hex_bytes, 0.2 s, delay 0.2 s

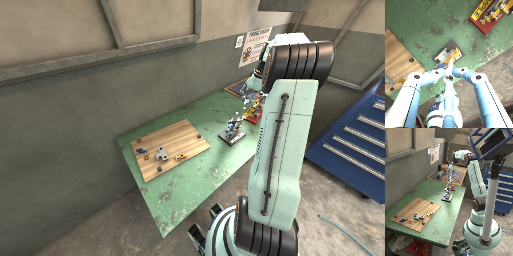R 313 425 616, -7 99 7, 84 10 -54, 17, tips 0 -16 146, 13 8 147, -16 9 146. Base. Head -37 47. Camera 709, 0 73 69, 100 0 0

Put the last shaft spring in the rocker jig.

7FC8118747F47FE800FC4800800800800800800800800800800800800800800
